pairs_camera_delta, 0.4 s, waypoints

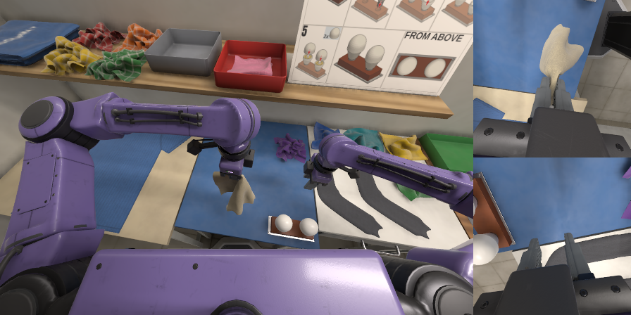R 275 91 604, 0 54 84, 20 -83 53, 36. L -5 46 455, 0 52 85, -19 84 -51, 9. Base. Head 0 57. Camera 696, 0 -54 -84

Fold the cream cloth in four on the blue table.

R: position x=+0 y=+0 z=+0 | L: position x=+5 y=+13 z=+10 rotation rx=-1.4 ry=+0.0 rz=+0.0 grip=-3 | base forward=+0 left=+0 turn_left=+0.0 | head pan=+0.1 tilt=+0.0
